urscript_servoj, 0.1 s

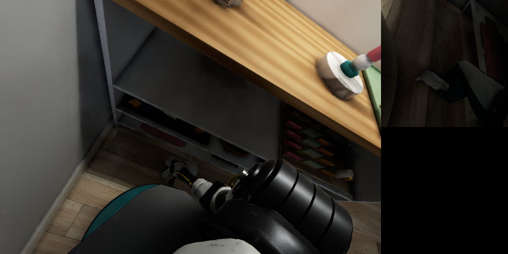R joints 12 12 49 48 -13 -42, 216 -324 31, -26 -1 -97, 97 4 -26, 11, tips 15 27 124, 16 61 125, 7 44 69, -10 40 61, -20 39 55. Torso joints 14. Base. Head -46 46. Camera 276 -60 1016, 6 -50 -87, -62 -70 35
servoj([0.2141, 0.2040, 0.8541, 0.8464, -0.2279, -0.7382])
rq_move(226)
set_thumb([0.015, 0.027, 0.124])
set_index([0.016, 0.061, 0.125])
set_middle([0.007, 0.044, 0.069])
set_ring([-0.010, 0.040, 0.061])
set_little([-0.020, 0.039, 0.055])
set_torso([0.014])
set_base([0.000, 0.000, 0.0000])
set_head([-0.7979, 0.8006])

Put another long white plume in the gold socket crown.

servoj([0.1342, 0.2014, 0.9884, 0.6572, -0.2581, -0.5352])
rq_move(255)
set_thumb([0.016, 0.039, 0.121])
set_index([0.017, 0.051, 0.122])
set_middle([0.007, 0.044, 0.066])
set_ring([-0.010, 0.041, 0.058])
set_little([-0.021, 0.039, 0.053])
